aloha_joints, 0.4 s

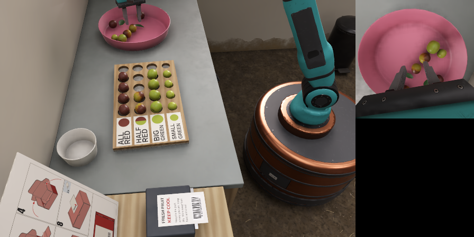R joints 12 25 75 0 80 55, 883 -174 82, 0 0 -100, 92 39 0, 44. Camera 703 901 721, -1 -64 -77, -100 1 0
[0.209, 0.430, 1.315, 0.003, 1.393, 0.959, 0.40]

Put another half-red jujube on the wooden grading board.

[0.242, 0.464, 1.279, 0.004, 1.396, 0.946, 0.40]
